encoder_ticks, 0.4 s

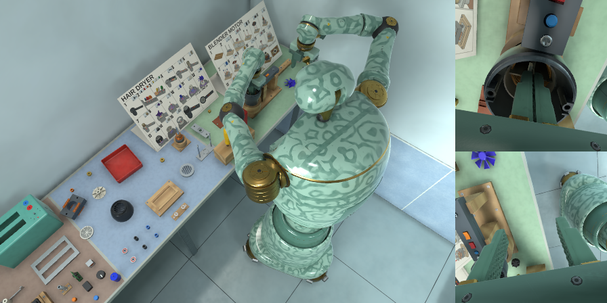R joints 117 65 -95 124 -117 117 -78, 399 -283 1046, 0 0 -100, -99 -14 0, 58. L joints 85 -17 -76 48 106 -116 20, 516 -119 915, 0 0 -100, -99 -16 0, 1. Torso joints 297. Base. Camera -185 541 2029, 41 -29 -86, -63 -77 -4
3379,2788,964,3455,719,3382,1155,58,3015,1854,1185,2593,3257,731,2279,1,297,0,0,2048

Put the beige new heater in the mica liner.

3335,2848,929,3358,673,3340,1117,44,3018,1856,1186,2598,3261,727,2283,18,297,0,0,2048
